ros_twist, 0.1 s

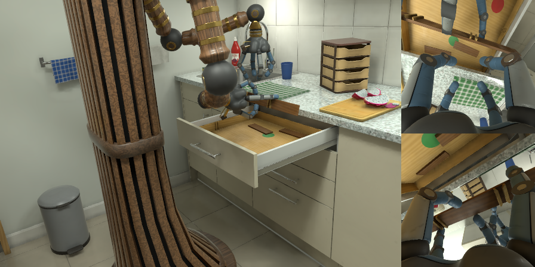R 536 0 969, 98 1 -21, 20 26 94, 43, tips 0 -32 162, 116 -1 177, 0 31 162, -116 0 177. L 610 88 1061, 0 1 -100, -89 45 1, 79, tips 0 50 179, 49 0 179, 0 -49 179, -49 0 179. Base. Camera -485 -1205 1413, 47 81 -35, 85 -53 -8

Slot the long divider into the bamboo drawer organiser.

right_twist: {linear: {x: 0.010, y: 0.000, z: 0.024}, angular: {x: -0.02, y: -0.30, z: 0.01}}
right_gripper: {position: 0.028}
right_thumb: {thumb_x: 0.000, thumb_y: 0.000, thumb_z: 0.000}
right_index: {index_x: 0.000, index_y: 0.000, index_z: 0.000}
right_middle: {middle_x: 0.000, middle_y: 0.000, middle_z: 0.000}
right_ring: {ring_x: 0.000, ring_y: 0.000, ring_z: 0.000}
left_twist: {linear: {x: 0.011, y: -0.132, z: -0.005}, angular: {x: 0.00, y: 0.01, z: -0.47}}
left_gripper: {position: 0.080}
left_thumb: {thumb_x: 0.000, thumb_y: 0.000, thumb_z: 0.000}
left_index: {index_x: 0.000, index_y: 0.000, index_z: 0.000}
left_middle: {middle_x: 0.000, middle_y: 0.000, middle_z: 0.000}
left_ring: {ring_x: 0.000, ring_y: 0.000, ring_z: 0.000}
cmd_vel: {linear: {x: 0.000, y: 0.000}, angular: {z: 0.00}}
